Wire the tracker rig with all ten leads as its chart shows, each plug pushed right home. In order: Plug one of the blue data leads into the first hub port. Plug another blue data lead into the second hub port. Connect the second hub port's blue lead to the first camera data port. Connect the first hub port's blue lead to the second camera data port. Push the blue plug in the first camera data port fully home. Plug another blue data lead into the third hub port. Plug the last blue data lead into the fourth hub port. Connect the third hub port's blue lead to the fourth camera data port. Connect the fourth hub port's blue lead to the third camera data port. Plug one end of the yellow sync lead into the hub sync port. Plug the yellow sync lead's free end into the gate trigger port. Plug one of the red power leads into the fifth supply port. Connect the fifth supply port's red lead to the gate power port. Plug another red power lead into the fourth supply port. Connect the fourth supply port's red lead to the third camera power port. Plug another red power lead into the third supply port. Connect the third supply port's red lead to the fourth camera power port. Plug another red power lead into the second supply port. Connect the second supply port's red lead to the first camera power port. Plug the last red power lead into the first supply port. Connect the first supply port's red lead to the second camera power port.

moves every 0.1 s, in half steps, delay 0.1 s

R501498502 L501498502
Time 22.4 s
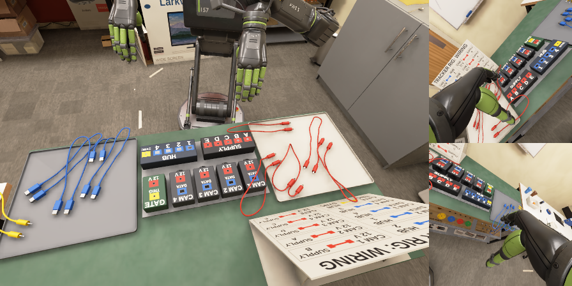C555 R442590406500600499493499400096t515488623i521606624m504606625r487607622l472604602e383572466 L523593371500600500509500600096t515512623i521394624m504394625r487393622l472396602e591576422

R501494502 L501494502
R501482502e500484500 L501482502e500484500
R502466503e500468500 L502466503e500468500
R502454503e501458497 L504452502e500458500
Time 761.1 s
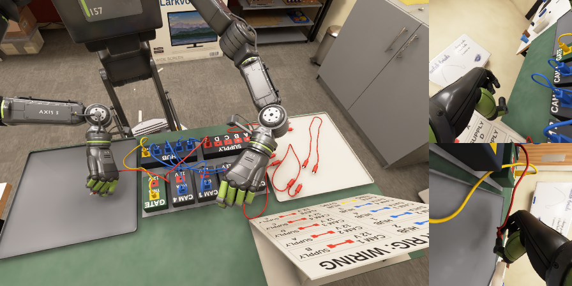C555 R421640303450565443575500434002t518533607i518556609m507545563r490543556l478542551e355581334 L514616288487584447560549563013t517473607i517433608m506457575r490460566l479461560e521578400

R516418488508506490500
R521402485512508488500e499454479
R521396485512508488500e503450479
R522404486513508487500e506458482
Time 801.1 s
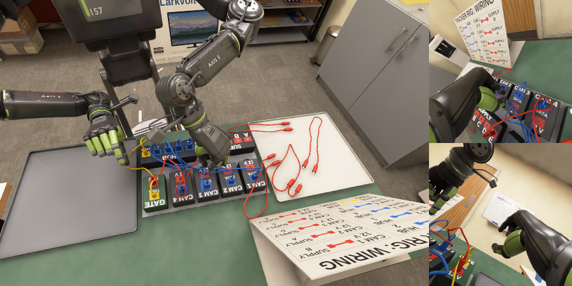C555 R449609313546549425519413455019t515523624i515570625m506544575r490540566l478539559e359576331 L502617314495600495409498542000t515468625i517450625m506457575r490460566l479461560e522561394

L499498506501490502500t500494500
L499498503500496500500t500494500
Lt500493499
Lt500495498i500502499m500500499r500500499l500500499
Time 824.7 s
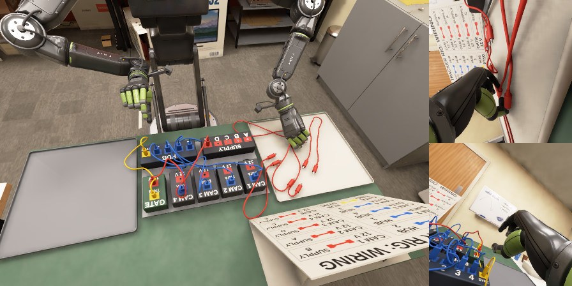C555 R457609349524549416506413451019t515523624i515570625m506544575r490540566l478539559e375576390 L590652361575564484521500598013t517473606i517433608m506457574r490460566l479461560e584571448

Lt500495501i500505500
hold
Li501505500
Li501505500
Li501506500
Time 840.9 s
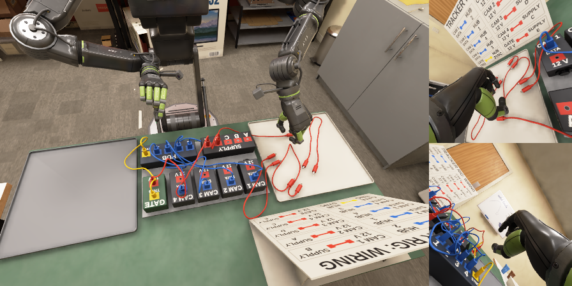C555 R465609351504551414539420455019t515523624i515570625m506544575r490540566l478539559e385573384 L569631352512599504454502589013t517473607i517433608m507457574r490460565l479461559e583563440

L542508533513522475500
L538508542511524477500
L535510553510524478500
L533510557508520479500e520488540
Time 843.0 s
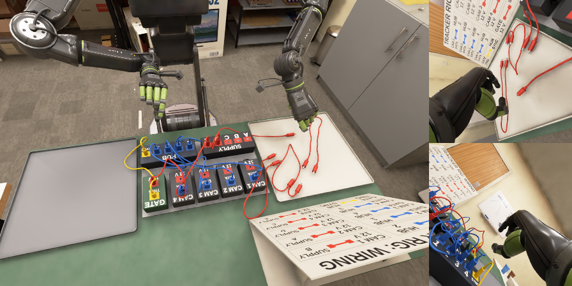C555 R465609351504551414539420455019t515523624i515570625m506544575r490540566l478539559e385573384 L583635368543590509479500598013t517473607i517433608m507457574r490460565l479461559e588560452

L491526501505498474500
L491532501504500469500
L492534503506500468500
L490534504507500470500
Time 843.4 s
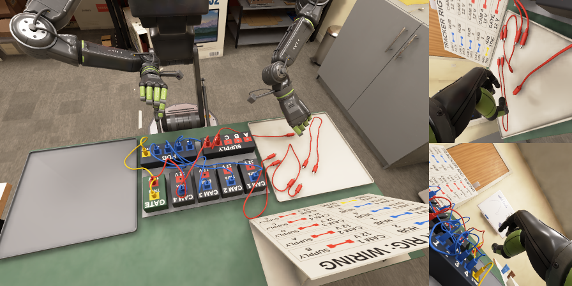C555 R465609351504551414539420455019t515523624i515570625m506544575r490540566l478539559e385573384 L582640368558581512479500598013t517473607i517433608m507457574r490460565l479461559e585565445

L490532504505500471500
L492528503505500478500e472522466
L496524500503500486500
L498518501500500493500
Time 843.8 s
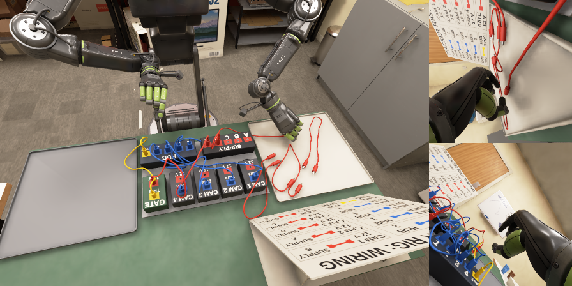C555 R465609351504551414539420455019t515523624i515570625m506544575r490540566l478539559e385573384 L581648369573567516479500598013t517473607i517433608m507457574r490460565l479461559e578572438

L497514502
L499510503
L498504501
L498500501
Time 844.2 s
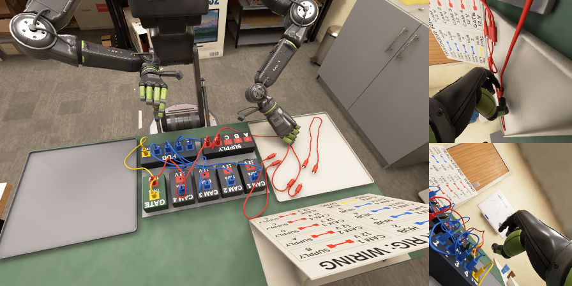C555 R465609351504551414539420455019t515523624i515570625m506544575r490540566l478539559e385573384 L581651369575564516478500598013t517473607i517433608m507457574r490460565l479461559e576574436

hold
hold
Lt500495500i500505500
hold
Li501505500
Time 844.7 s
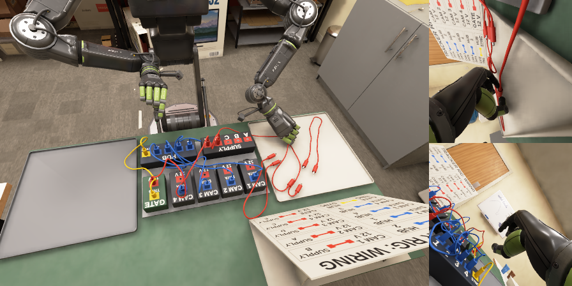C555 R465609351504551414539420455019t515523624i515570625m506544575r490540566l478539559e385573384 L581652369575564516479500598010t517471607i517435608m507457574r490460565l479461559e576574436

Li501505500
Li501505500
Lt500498500i500505500
Lt500497500i500505500
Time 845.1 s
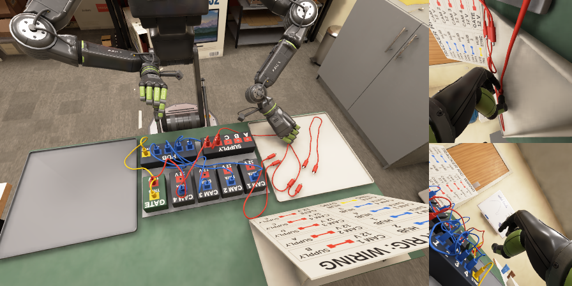C555 R465609351504551414539420455019t515523624i515570625m506544575r490540566l478539559e385573384 L581652369575564516479500598004t517468607i519441608m507457574r490460565l479461559e576574436

Lt501499500i500501500
Lt501496497i501505497m500500499r500500499l500500499
Lt501491494i502510493m500500497r500500497l500500498
Lt502487492i503513491l500500497
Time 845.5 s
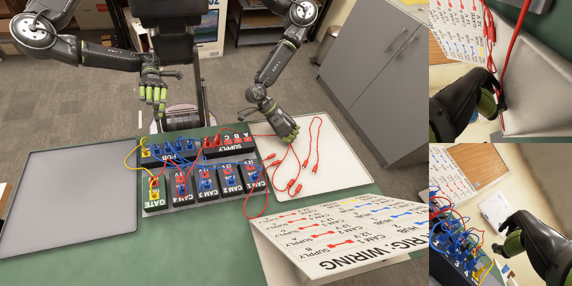C555 R465609351504551414539420455019t515523624i515570625m506544575r490540566l478539559e385573384 L581652369575564516479500598002t518467606i518443608m507457574r490460565l479461559e576574436

L498496501i503513492m500500497r500500497
L498492501t502486493i503514492m500500497r500500497l501499497
L498484501t501486493m500500497
L498478501m500500497r500500497l501499498
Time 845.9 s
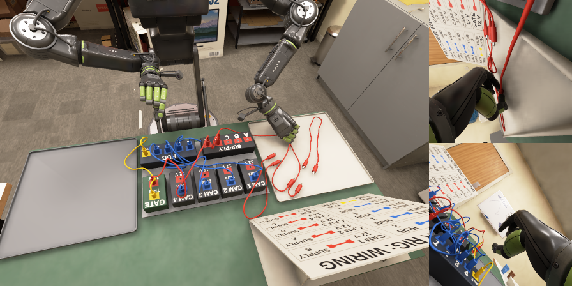C555 R465609351504551414539420455019t515523624i515570625m506544575r490540566l478539559e385573384 L581651369575564516478500598001t518466606i518443608m507457569r490460561l479460555e576574436

L498470501m500500497r500499497l500500498
L499464503
L499470503t501486492m500500497r500499498l500500498
L498478501
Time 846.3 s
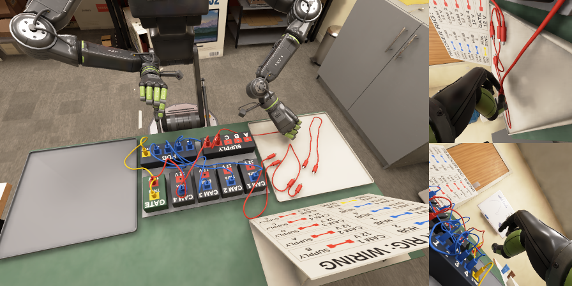C555 R465609351504551414539420455019t515523624i515570625m506544575r490540566l478539559e385573384 L581645369575564516479500598001t518466607i518443608m507457566r490459558l479460553e578571437

L498488501
Lm500499498r499499499l500499499
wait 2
Lm500499499r500498499l500499499
L498494501
L498484501
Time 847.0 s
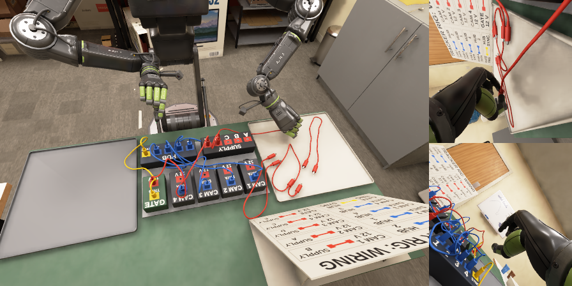C555 R465609351504551414539420455019t515523624i515570625m506544575r490540566l478539559e385573384 L581643369575564516479500598002t518466607i518443608m507456563r490458556l478459551e579570438

L498468501
L498444501e512470504
L498424501e516460507
L499418503
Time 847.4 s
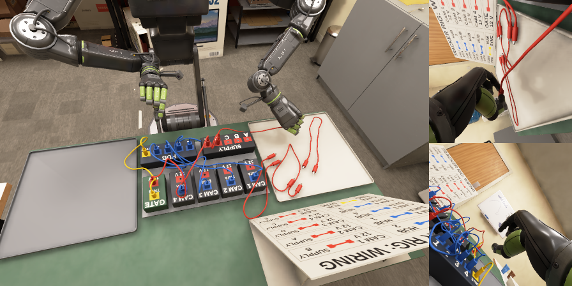C555 R465609351504551414539420455019t515523624i515570625m506544575r490540566l478539559e385573384 L581634368575564516479500598002t518466607i518443608m507455562r490457556l478458551e582564439

L499420503
L498436501
L498458501
L498478501
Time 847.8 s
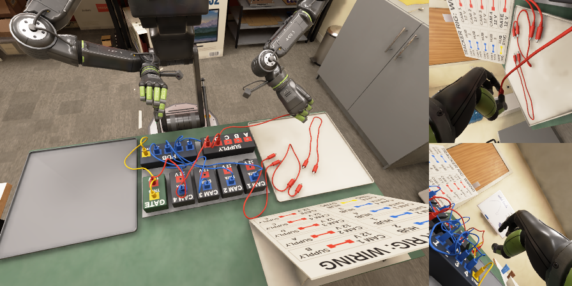C555 R465609351504551414539420455019t515523624i515570625m506544575r490540566l478539559e385573384 L581620369575564516479500598002t518466607i518443608m507455562r490457556l478458551e584560441

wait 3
L498498501
hold
L498500501
hold
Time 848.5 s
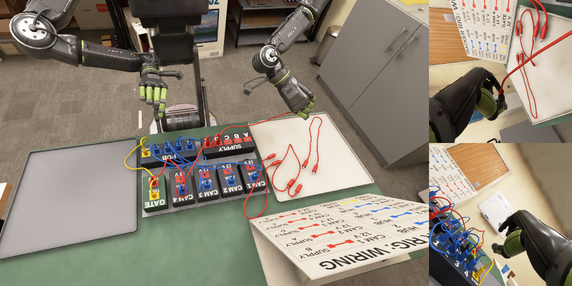C555 R465609351504551414539420455019t515523624i515570625m506544575r490540566l478539559e385573384 L581618369575564516479500598002t518466607i518443608m507455562r490457556l478458551e584559442

hold
hold
B504497500
B514490500
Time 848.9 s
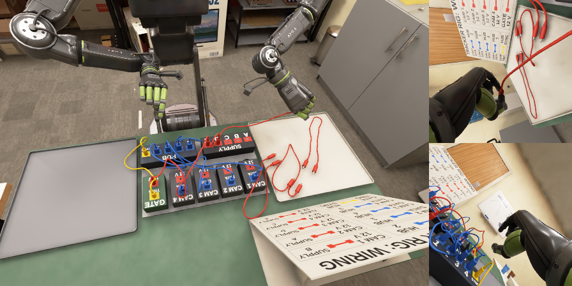C555 R465609351504551414539420455019t515523624i515570625m506544575r490540566l478539559e385573384 L581618368575564516479500598002t518466607i518443608m507455562r490457556l478458551e584559441

B526482500
B534476500
B535475499
B528479499
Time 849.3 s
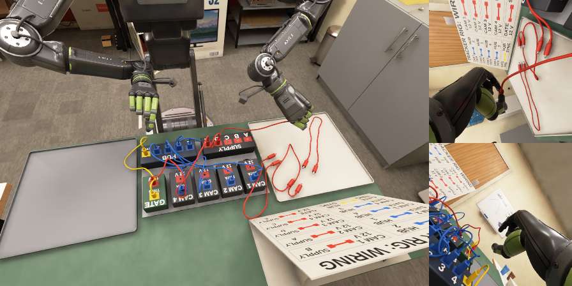C555 R459609338504551414539420455019t515523624i515570625m506544575r490540566l478539559e380573374 L576618355575564516479500598002t518466607i518443608m507455562r490457556l478458551e579559430

B516488500
hold
hold
hold
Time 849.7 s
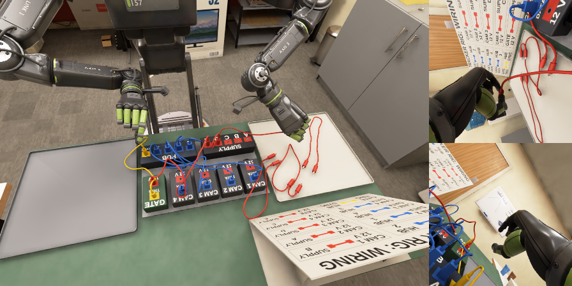C555 R456609332505551414539420455019t515523624i515570625m506544575r490540566l478539559e376573364 L573618349575564516479501598002t518466607i518443608m507455562r490457556l478458551e576559422

hold
hold
hold
hold
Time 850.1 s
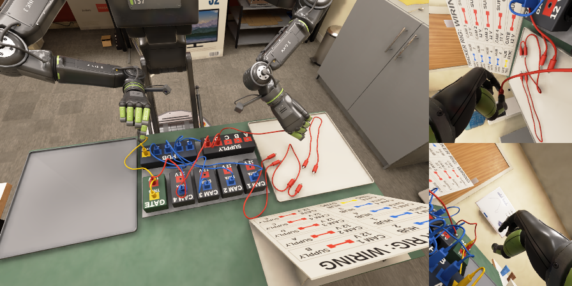C555 R456609331504551414539420454019t515523624i515570625m506544575r490540566l478539559e376573365 L573618348575564516479500598002t518466607i518443608m507455562r490457556l478458551e575559422

hold
hold
hold
R498498497 L496496498
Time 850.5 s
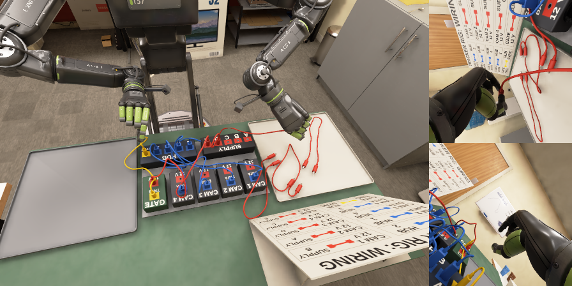C555 R456609332504551414539420455019t515523624i515570625m506544575r490540566l478539559e376573365 L573618349575564516479500598002t518466607i518443608m507455562r490457556l478458551e576559422

R500498486497500499500 L492490484500498504500
R505494474493498497500 L487482468496496509500
R511490465490494495500 L477472444495494515500
R516484464486492492500 L468464426495492522500
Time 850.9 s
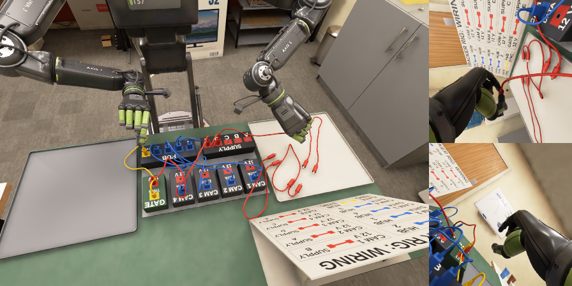C555 R457609327506548412538418458019t515523624i515570625m506544575r490540566l478539559e376573364 L571616344571568517477501597002t518466607i518443608m507455562r490457556l478458551e574559420

R512484481486492492500e509494495 L461464425492490526500
R506488499490494495500 L456470436489488528500
R503492505 L448480454487488529500
L443488469488486531500e476498473
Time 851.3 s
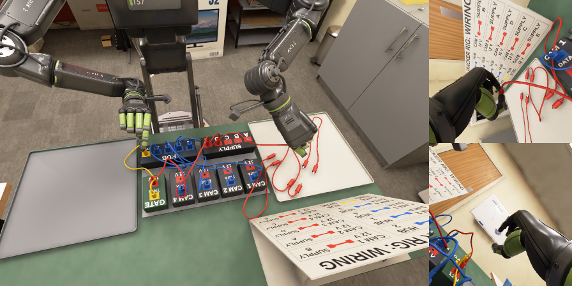C555 R460606323512540409536413467019t515523624i515570625m506544575r490540566l478539559e378572364 L562610328555582518468501595002t518466607i518443608m507455562r490457556l478458551e568558409

L441494477487486532500
L442494482486484530500
L443498488485482528500
L444496493484480527500
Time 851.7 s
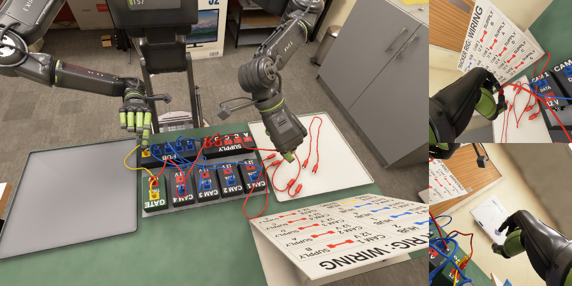C555 R460606324512540409536413467019t515523624i515570625m506544575r490540566l478539559e378572364 L548610323532594514457501590002t518466607i518443608m507455562r490457556l478458551e563559404

L447496498485480526500
L447498498485480526500
L445498499483480525500e488512491
L445498499481478523500e489512493
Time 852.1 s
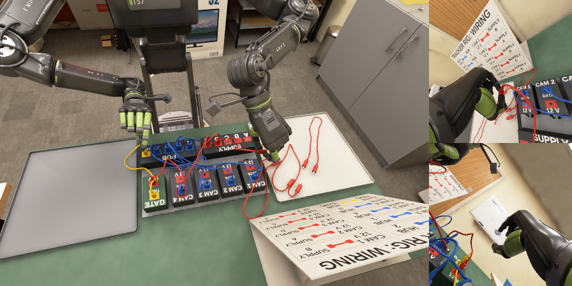C555 R460606324512540409536413467019t515523624i515570625m506544575r490540566l478539559e378572364 L536610321511599506443502582002t518466607i518443608m507455562r490457556l478458551e561562403

L445496499480478522500
L446498500480478522500
L446498500479478523500
L445498499478480521500
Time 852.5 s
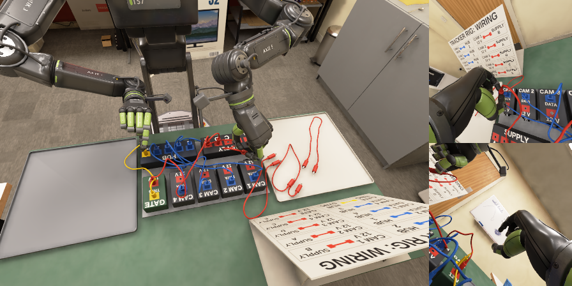C555 R460606324512540409536413467019t515523624i515570625m506544575r490540566l478539559e378572364 L522610320493599489428503570002t518466607i518443608m507455562r490457556l478458551e558567402

L443500500478480518500
L444500501477478519500
L446500500476478517500e476524491
L449506501476480515500e473524491
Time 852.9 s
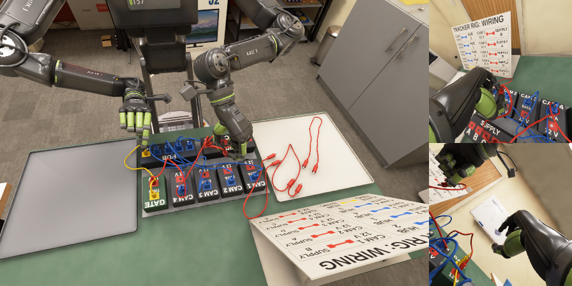C555 R460606323512540409536413467019t515523624i515570625m506544575r490540566l478539559e378572364 L511610319483595472419503558002t518466607i518443608m507455562r490457556l478458551e554572400

L458522500476480515500e475534497
L471540502477480512500e477542505
L480554503479482511500e480546510
L485562502479484511500e481548514
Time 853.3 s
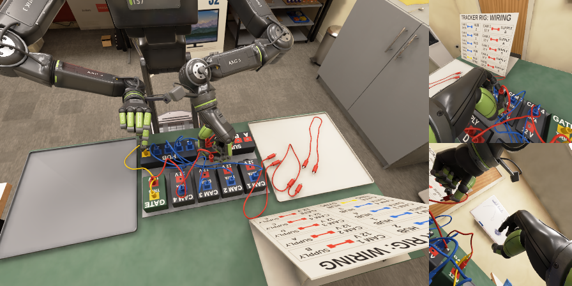C555 R460606323512540409536413467019t515523624i515570625m506544575r490540566l478539559e378572364 L502618317480585451410503543002t518466607i518443608m507455562r490457556l478458551e548581401

L488566503479484508500e477548516
L490560504481486507500e476544515
L492548503484490505500e480534513
L494530501489492505500e484522508
